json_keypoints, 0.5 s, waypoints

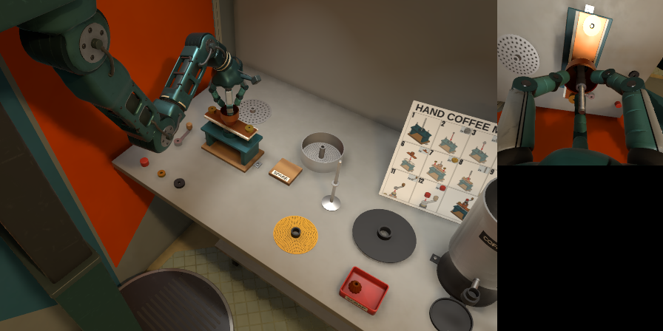R 511 91 953, 0 -1 -100, -97 23 0, 35, tips 0 -26 152, 22 13 153, -22 13 152. Base. Camera -157 -611 1774, 48 45 -75, 67 -74 -2
{"arm": {"points": [510.5, 92.4, 1073.5, 537.2, 85.1, 953.6, 483.8, 97.6, 953.4], "thumb": [0.0, -26.0, 152.4], "index": [22.4, 12.9, 152.5], "middle": [-21.9, 12.7, 152.1]}, "base": [0.0, 0.0, 0.000]}

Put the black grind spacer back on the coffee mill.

{"arm": {"points": [510.4, 92.4, 1091.4, 543.9, 82.9, 971.5, 477.0, 99.8, 971.3], "thumb": [0.0, -33.2, 152.4], "index": [28.8, 16.1, 152.5], "middle": [-28.2, 16.8, 152.2]}, "base": [-0.2, 0.0, 0.000]}
